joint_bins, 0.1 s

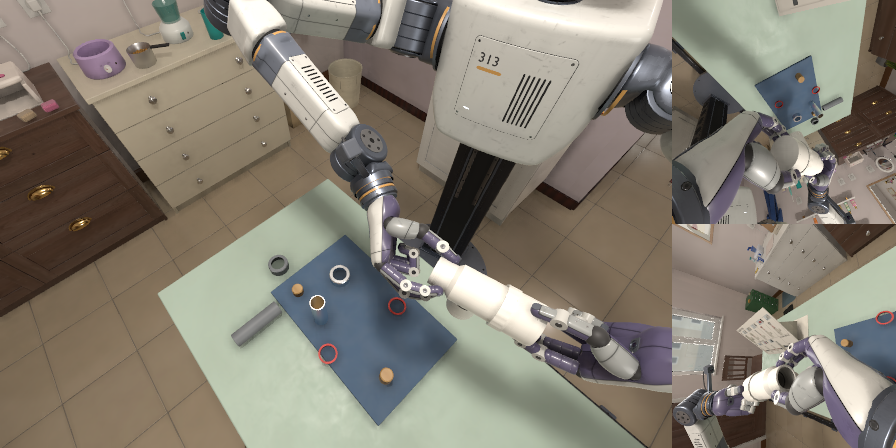R joints 115 37 -128 125 165 23 55, 492 51 1121, -1 100 -1, 85 0 -52, 33, tips 12 22 124, 25 68 125, 6 70 126, -10 43 56, -22 42 51. L joints 49 59 -33 106 117 -82 130, 490 170 1121, 0 -100 0, 0 0 100, 47, tips 16 -15 124, 24 -78 125, 6 -77 125, -10 -43 56, -22 -42 51. Torso joints 709. Base. Camera 720 55 1529, -44 -35 -83, -57 82 -4

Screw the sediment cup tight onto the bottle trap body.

135 125 123 126 127 118 145 46 128 131 126 128 127 127 128 127 127 128 128 128 128 128 128 128 128 128 128 128 128 128 87 128 128 128 128 128 128 128 128 128 128 128 128 128 128 128 128 128 128 128
